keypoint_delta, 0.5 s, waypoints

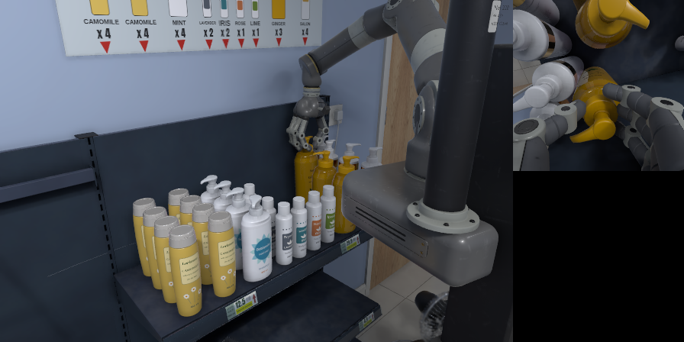R 179 353 1276, -4 100 -2, -91 -5 -40, 42, tips 0 -29 175, 30 14 173, 0 36 179, -30 29 178. Base. Camera 601, -1 33 94, 100 3 0

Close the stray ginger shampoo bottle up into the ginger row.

R490500459480500496511500502t500525490i500500500m500475493r500484495 B500500500
